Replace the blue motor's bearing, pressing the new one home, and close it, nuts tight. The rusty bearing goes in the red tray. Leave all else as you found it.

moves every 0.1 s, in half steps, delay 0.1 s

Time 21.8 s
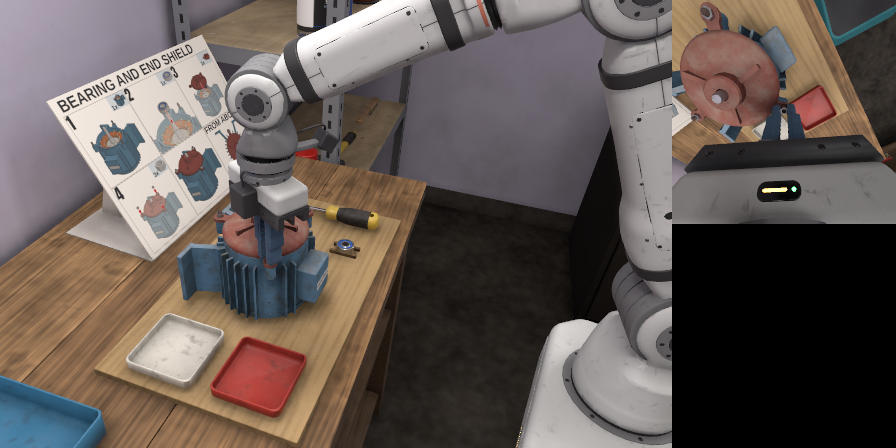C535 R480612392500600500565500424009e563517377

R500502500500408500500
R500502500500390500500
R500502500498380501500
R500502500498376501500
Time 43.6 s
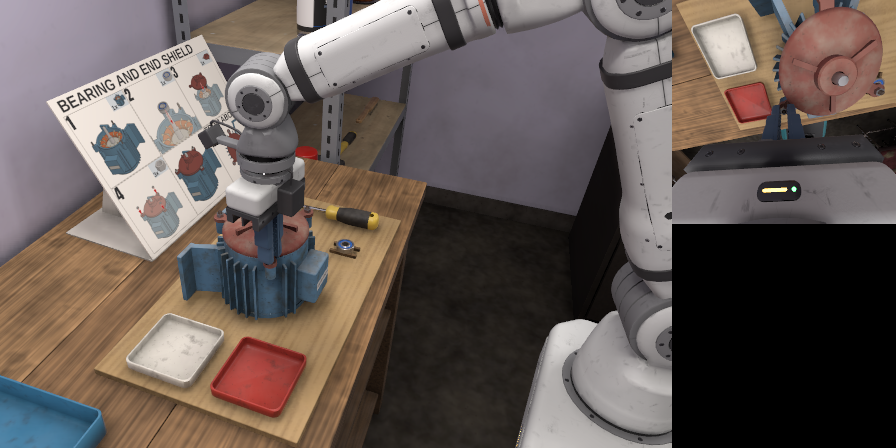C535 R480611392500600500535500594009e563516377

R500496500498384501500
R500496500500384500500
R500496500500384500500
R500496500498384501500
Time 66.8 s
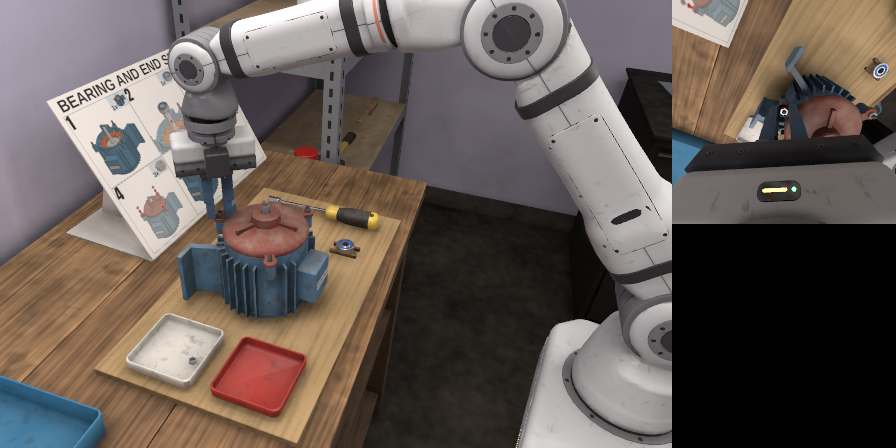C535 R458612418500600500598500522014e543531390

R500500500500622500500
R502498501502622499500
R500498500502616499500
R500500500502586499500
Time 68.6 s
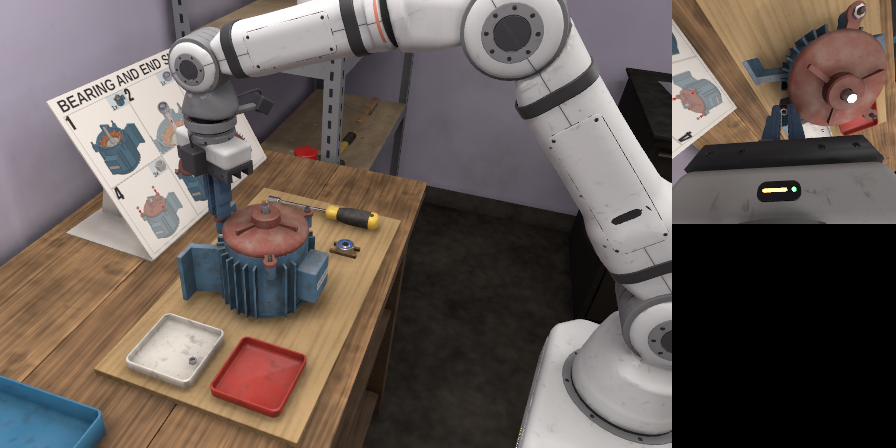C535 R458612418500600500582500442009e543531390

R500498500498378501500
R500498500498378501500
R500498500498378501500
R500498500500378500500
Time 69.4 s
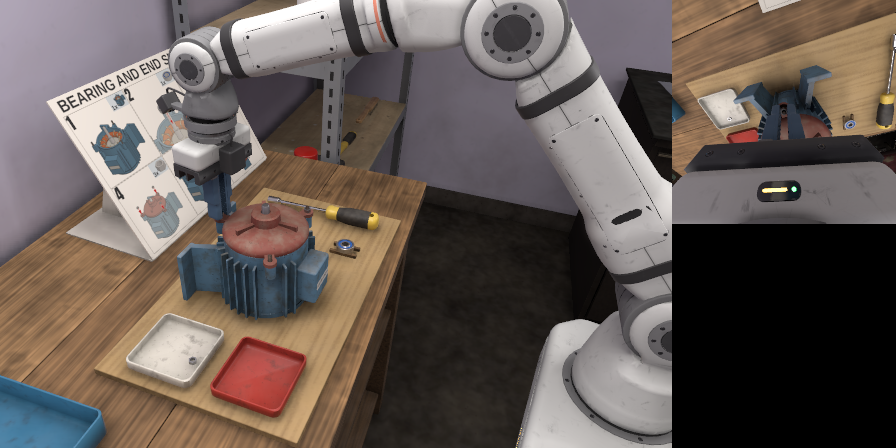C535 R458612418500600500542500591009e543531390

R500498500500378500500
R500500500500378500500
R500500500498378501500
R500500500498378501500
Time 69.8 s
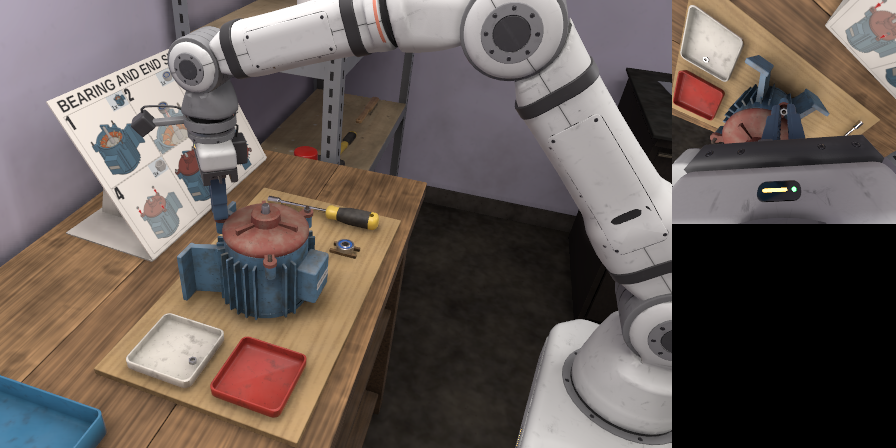C535 R458612418500600500457500590009e543531390

R500498500498380501500
R500498500498378501500
R500498500498378501500
R500500500499378502500
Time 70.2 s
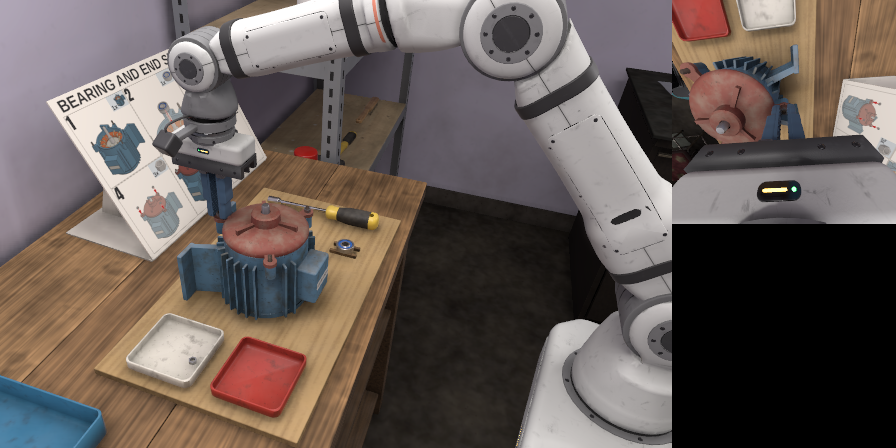C535 R458612418501600500403501525009e543531390

R500500500499378502500
R500500500498378501500
R500500500500384500500
R500500500500412500500
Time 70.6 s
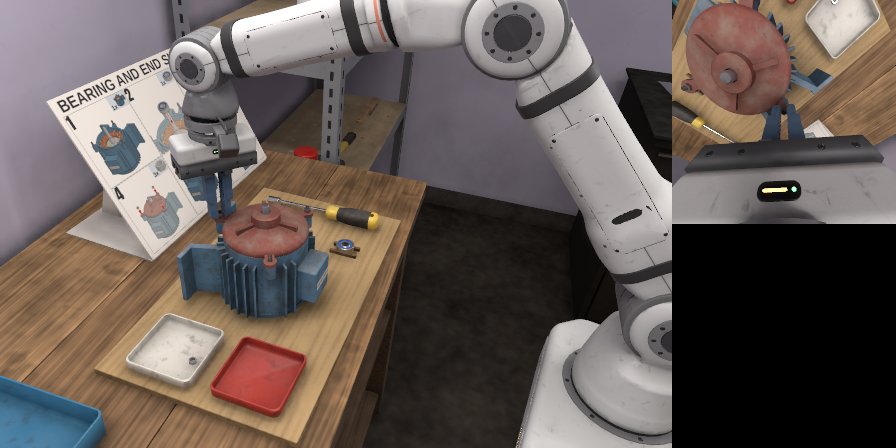C535 R458612418500600500419500441009e543531390

R500500500500446500510
R500500500498474501505
hold
R501498502500500500500
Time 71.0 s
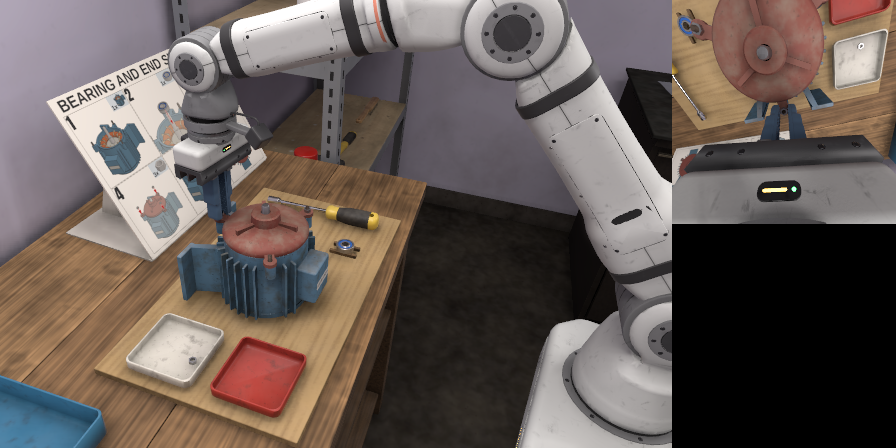C535 R458612418500600500454500411015e543531390

R500498500500506500500
R500500500500530500500
R500500500500560500500
R500500500502590499500
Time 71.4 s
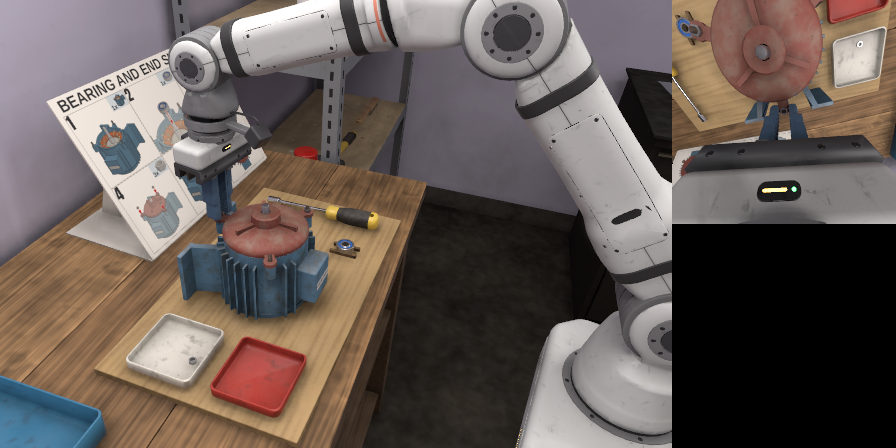C535 R458612418500600500447500415014e543531390

R500500500502610499500
R502500499502620499500
R502500499502622499500
R500498500502622499500
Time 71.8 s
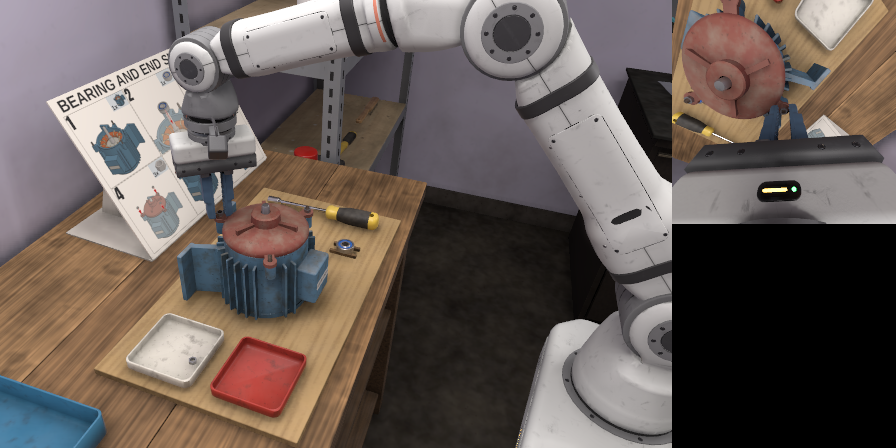C535 R458612418500600500404500473014e543531390

R500498500500622500500
R500500500500622500500
R500500500502622499500
R499500498502622499500
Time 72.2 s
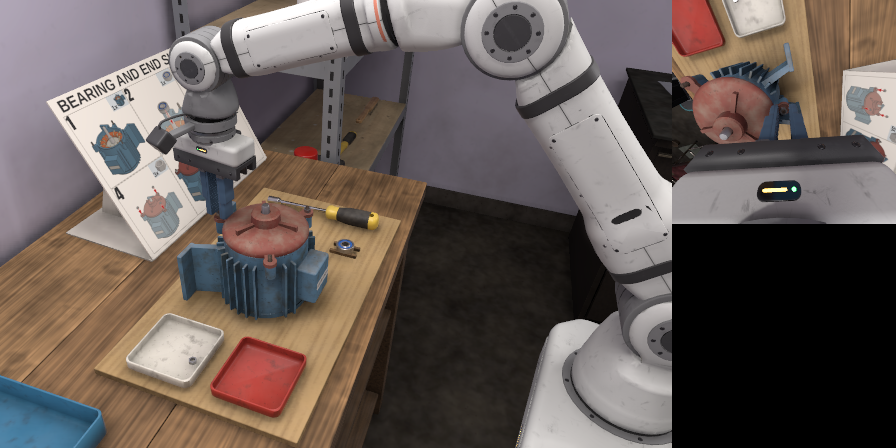C535 R458612418500600500418500557014e543531390

R500500500500622500500
R502498499500622500500
R500498500502622499500
R500500500502622499500
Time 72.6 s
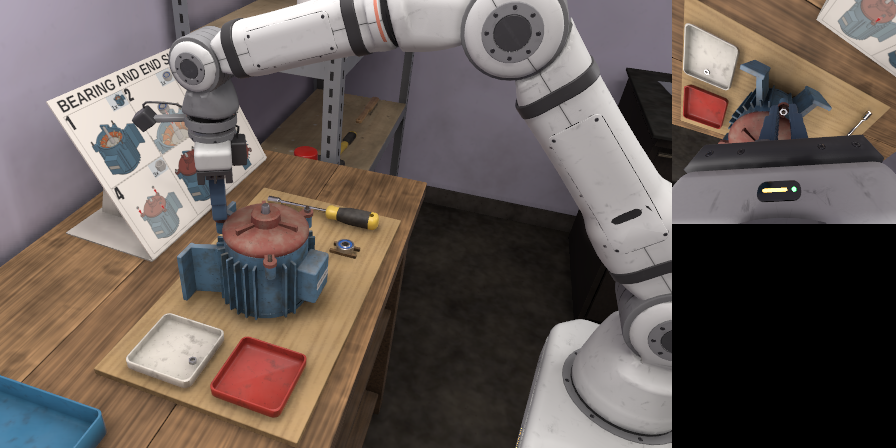C535 R458612418500600500492500600014e543531390

R500500500500622500500
R500500500500622500500
R500500500502622499500
R500500500502622499500
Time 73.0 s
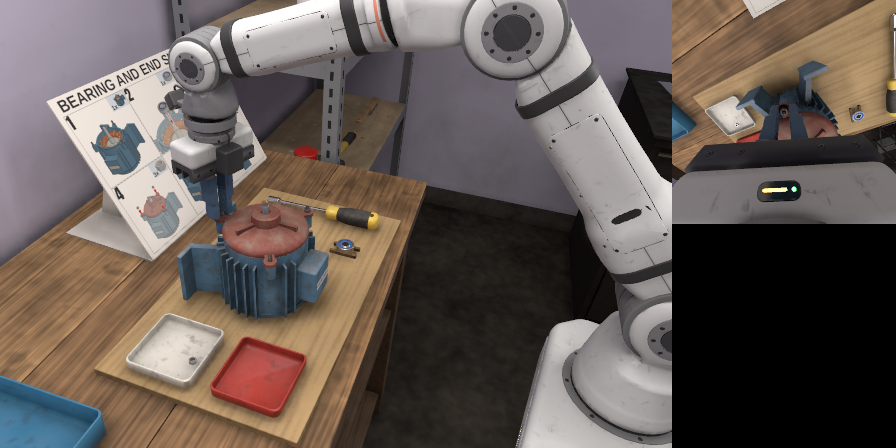C535 R458612418500600500572500570014e543531390

R502498499500622500500
R502498499500622500500
R500500500502622499500
R500500500502622499500
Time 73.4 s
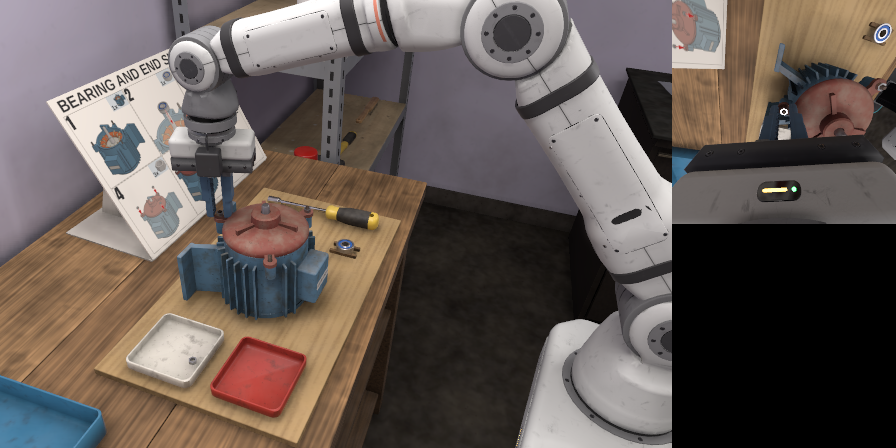C535 R458612418500600500599500489014e543531390

R500500500502616499500
R500498500501586502500
R500500500500552500486
R500500500500524500500
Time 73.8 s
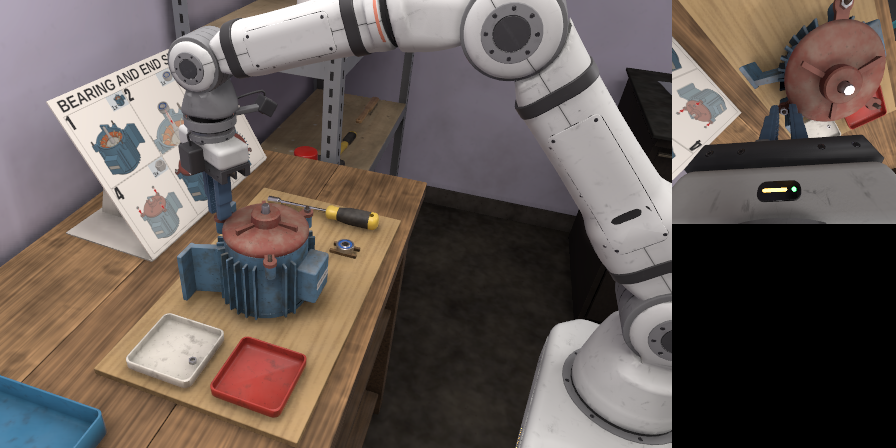C535 R458612418500600500563500422014e543531390

R500500500500510500500
hold
hold
hold
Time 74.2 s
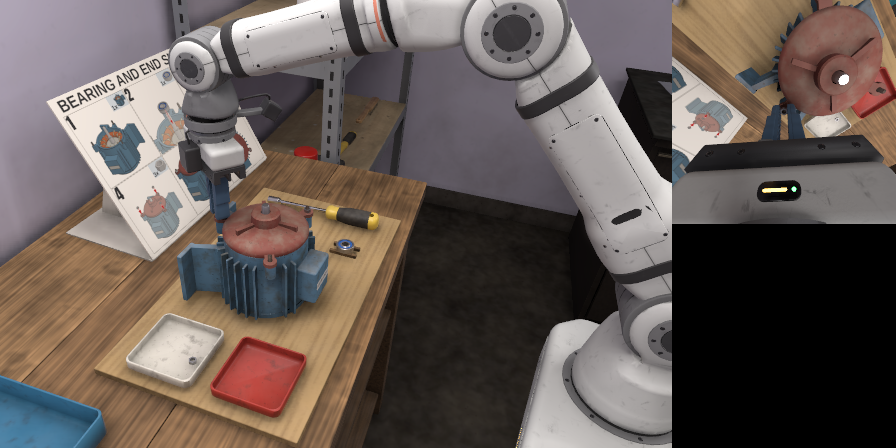C535 R458612418500600500553500415009e543531390

hold
R500500500500470500500
R500500500500438500500
R500498500500408500500
R500498500498390501500
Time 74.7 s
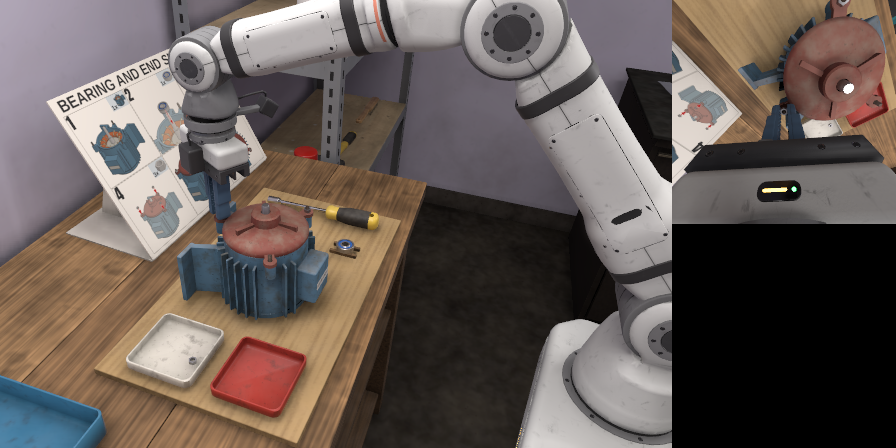C535 R458612418500600500570500428009e543531390

R500498500498380501500
R500500500498378501500
R500500500498378501500
R500498500498378501500
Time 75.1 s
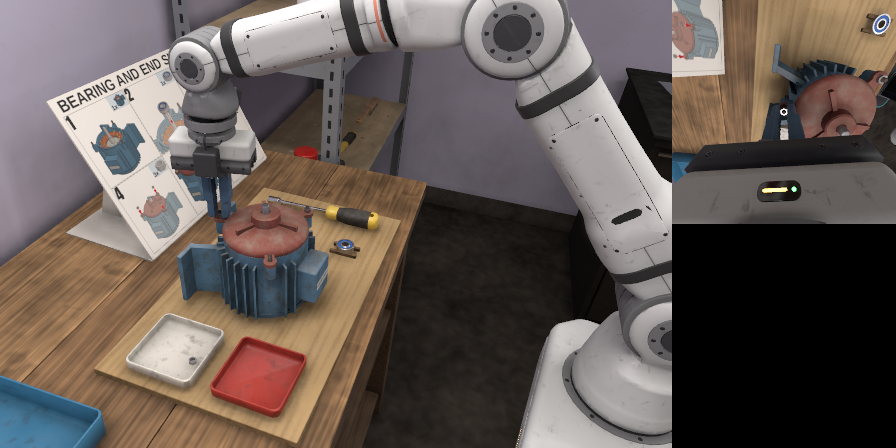C535 R458612418500600500600500503009e543531390

R500498500498378501500
R500498500500378500500
R500498500500378500500
R500498500500378500500
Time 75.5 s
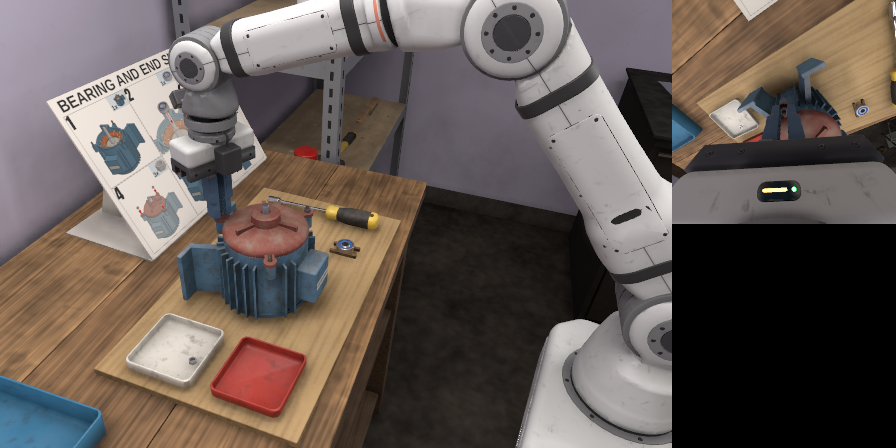C535 R458612418500600500561500579009e543531390

R500498500498378501500
R500500500498378501500
R500500500498378501500
R500500500498378501500
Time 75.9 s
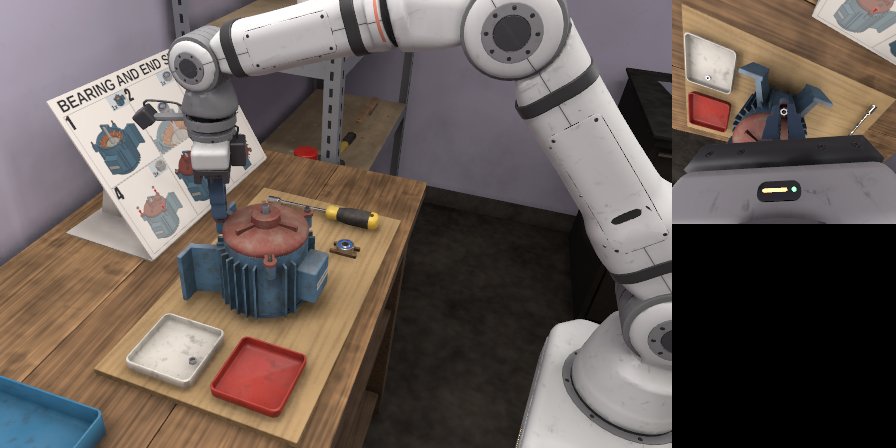C535 R458612418500600500478500598009e543531390

R500498500498378501500
R500498500498378501500
R500500500498378501500
R500500500498378501500
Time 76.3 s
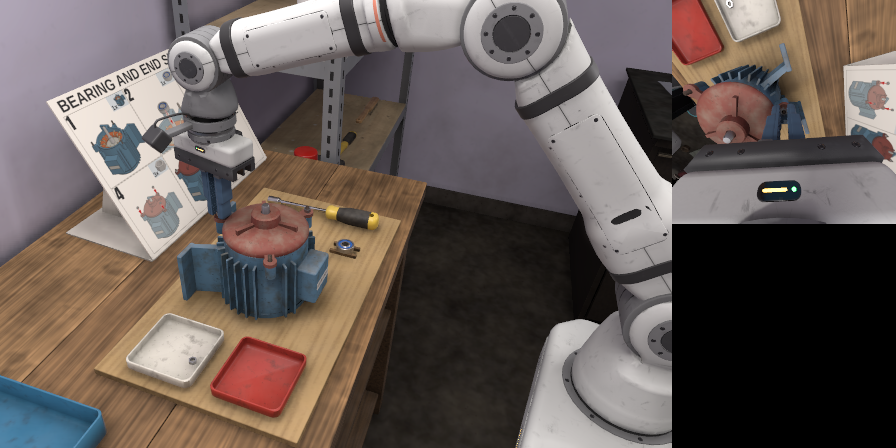C535 R458612418500600500411501545009e543531390

R500500500499378502500
R500500500499378502500
R500498500498378501500
R500498500500384500500
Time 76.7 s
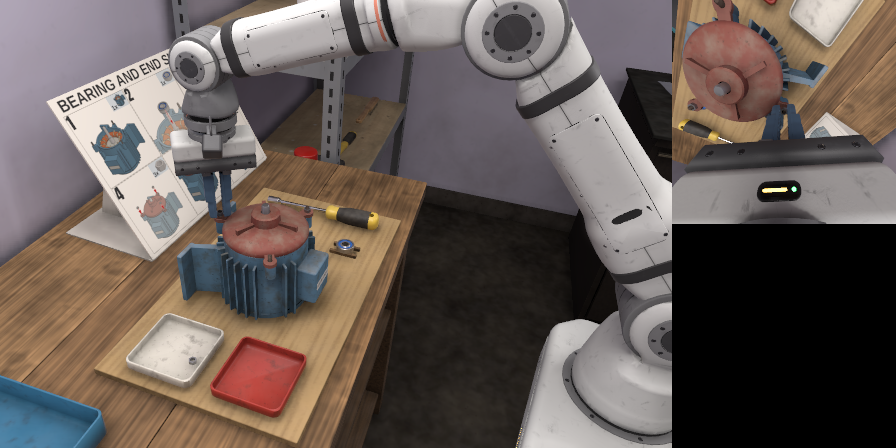C535 R458612418500600500408500460009e543531390

R500500500500412500500
R500500500500446500510
R500500500498476501505
hold
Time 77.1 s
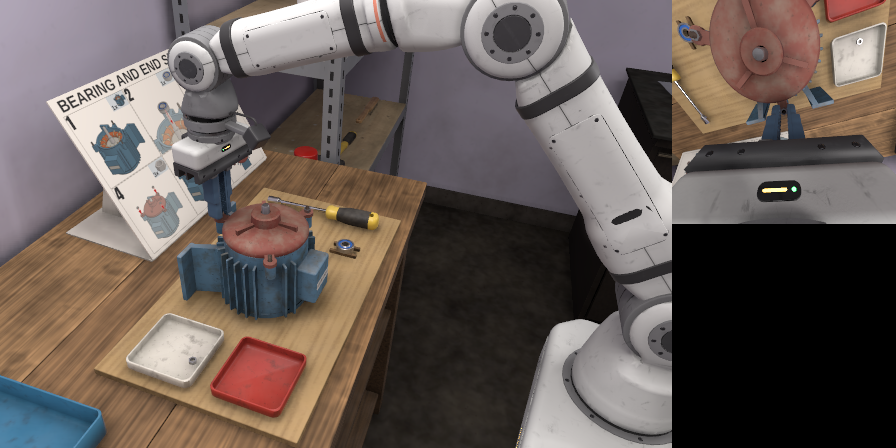C535 R458612418501600500451501413009e543531390

R500500500500498500500
R500498500500504500500
R500498500500528500500
R501500502502558499500
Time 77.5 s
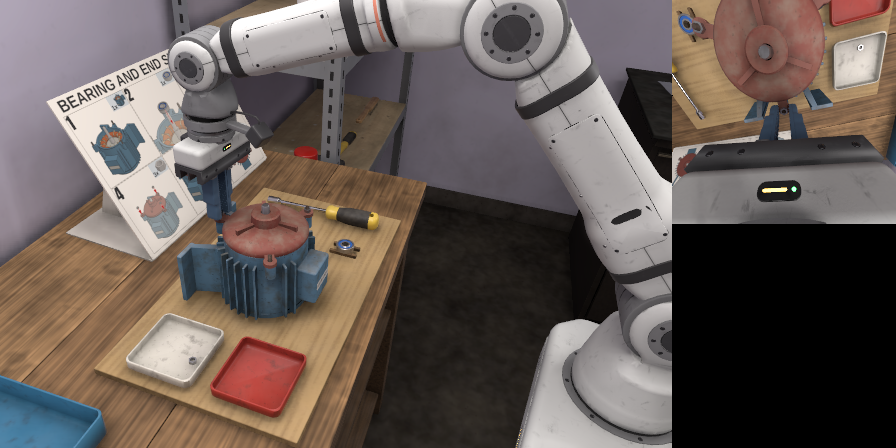C535 R458612418500600500453500412014e543531390

R500500500502588499500
R499500498502608499500
R500498500502616499500
R500500500502618499500
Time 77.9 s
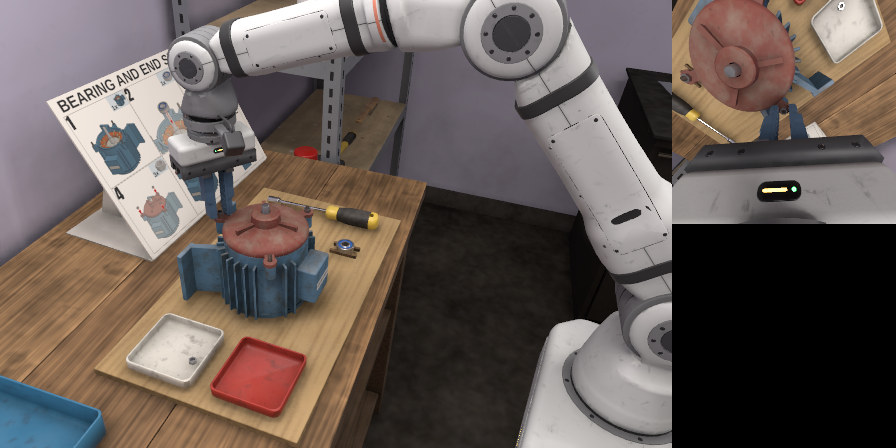C535 R458612418500600500413500451014e543531390

R500500500500620500500
R502500499500620500500
R502498499502618499500
R500500500502618499500
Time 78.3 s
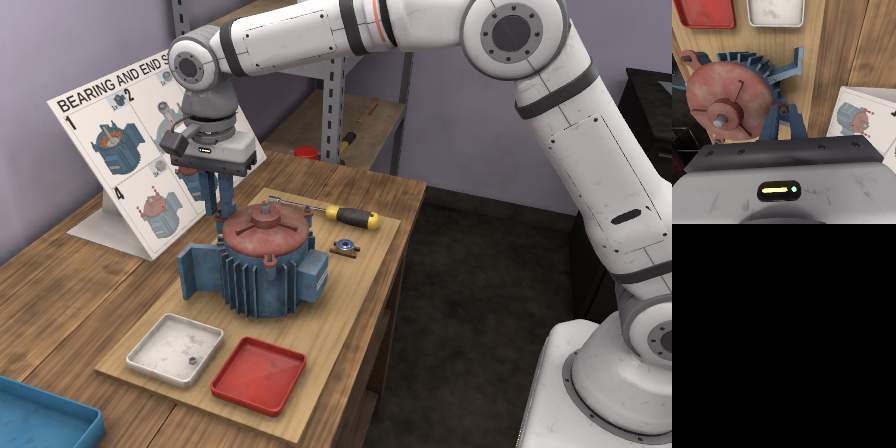C535 R458612418500600500406500535014e543531390

R500500500502618499500
R500500500502618499500
R500498500502618499500
R500498500500620500500
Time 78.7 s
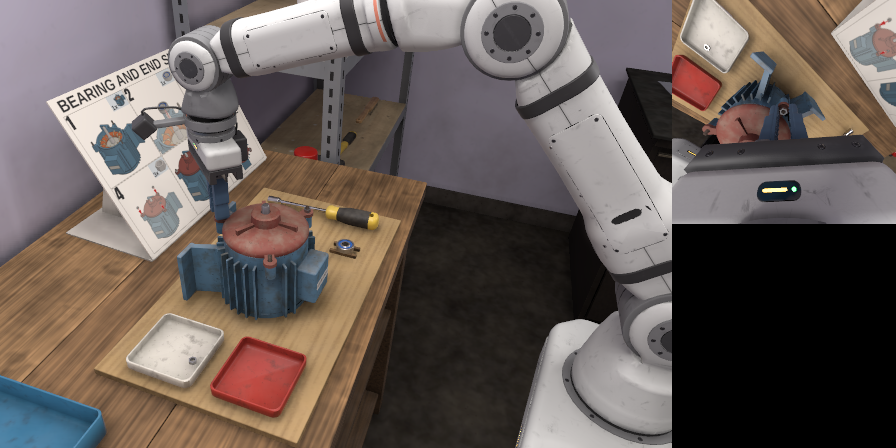C535 R458612418500600500464500593014e543531390

R500500500500620500500
R502500499502618499500
R500500500502618499500
R500500500500618500500
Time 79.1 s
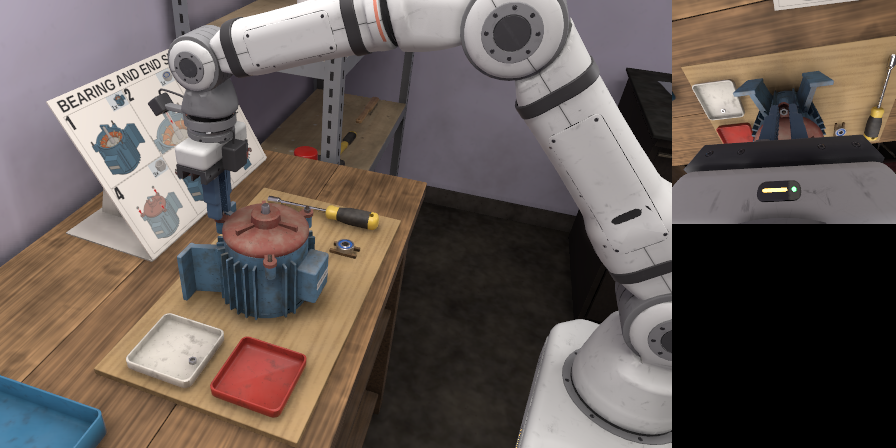C535 R458612418500600500547500588014e543531390

R500500500500618500500
R502500499502618499500
R500498500502620499500
R500498500502620499500
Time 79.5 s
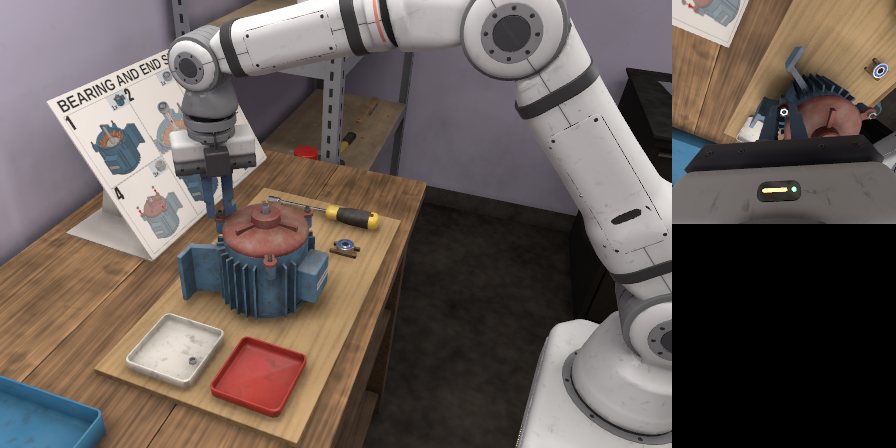C535 R458612418500600500597500522014e543531390

R500500500500618500500
R500500500502618501500
R500500500502618499500
R500498500502618499500
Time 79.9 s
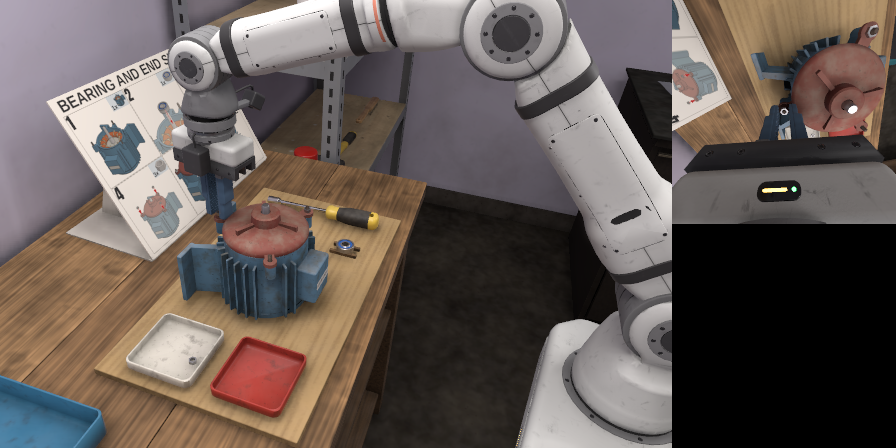C535 R458612418500600500581500441014e543531390

R500500500500618500500
R502500499502614501500
R502500499502586499500
R500498500500552500486
